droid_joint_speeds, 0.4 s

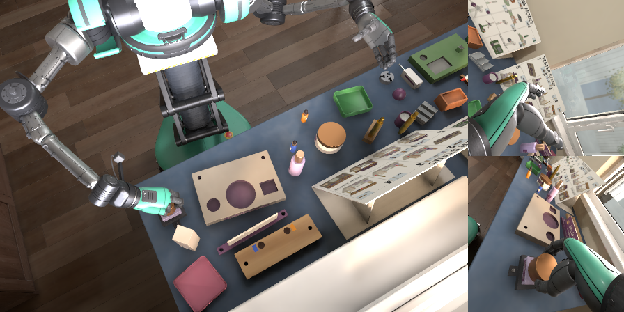R joints 100 50 -102 83 122 -55 -56, 563 -173 74, 1 -1 -100, 23 97 -1, 51, tips 15 14 124, 24 80 125, 6 81 125, -10 43 56, -22 41 51. L joints -15 31 66 115 101 -56 65, 395 522 297, 72 -68 16, -69 -66 29, 96, tips 15 12 123, 21 -106 124, 4 -106 125, -13 -107 122, -28 -104 102. Torso joints 217. Base. Camera 902 -13 1026, -40 8 -91, 30 95 -5

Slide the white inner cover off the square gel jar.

[-0.16, -0.87, 0.20, -1.34, 0.13, -1.54, -2.04, 0.62, 0.000, 0.000, 0.000, 0.000, 0.000, 0.000, 0.000, 0.000, 0.000, 0.000, 0.000, 0.000, 0.000, 0.000, 0.000, 0.00, 0.00, 0.00, 0.00, 0.00, 0.00, -0.01, 0.00, 0.000, 0.000, 0.000, 0.000, 0.000, 0.000, 0.000, 0.000, 0.000, 0.000, 0.000, 0.000, 0.000, 0.000, 0.000, 0.002, 0.000, 0.000, 0.000]
